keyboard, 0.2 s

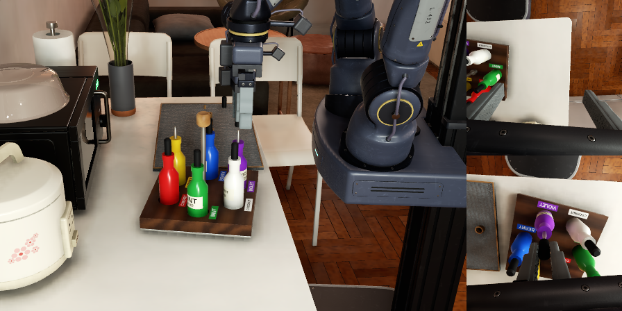R 23 510 1250, 0 100 0, 23 0 -97, 15. L 30 364 925, 0 100 0, -3 0 -100, 110. Base. Camera 1474, 1 44 90, 100 -2 0

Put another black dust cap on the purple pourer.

R> f12 x5
